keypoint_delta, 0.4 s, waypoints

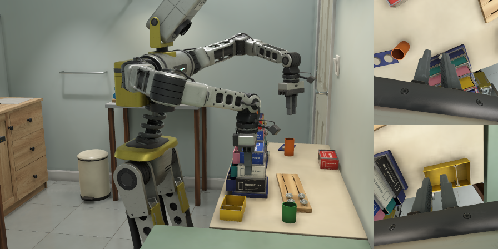R 183 439 1300, 3 100 -1, -23 0 -97, 16. L 422 352 1769, 3 100 -4, -77 0 -63, 17. Base. Camera 577, 0 22 98, 100 2 0

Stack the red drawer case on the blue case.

R506495498495500501495500501 L577564534520500491495500511 B500500500
